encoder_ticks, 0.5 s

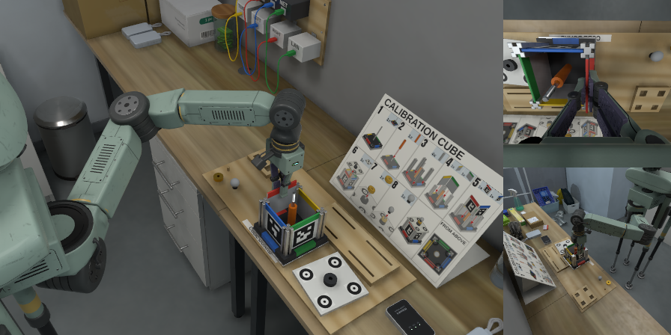R joints -52 104 78 95 75 100 132, 735 22 143, 0 0 -100, -4 100 0, 3. Torso joints 552. Base. Camera 250 -649 985, 37 63 -68, 86 -50 1
1456,3233,2934,3133,2897,3189,3546,3,552,0,0,2048

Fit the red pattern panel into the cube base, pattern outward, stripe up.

1450,3209,2956,3155,2920,3166,3539,0,552,0,0,2048
